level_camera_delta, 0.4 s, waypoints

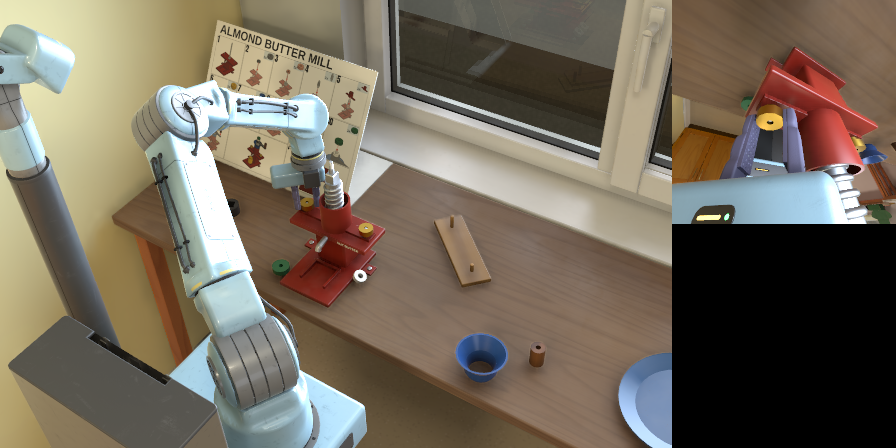R -129 1170 1318, 2 99 -12, 99 0 15, 27. Camera 1295, -5 68 73, 100 7 0

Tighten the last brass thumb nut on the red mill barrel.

R495501490500607500473
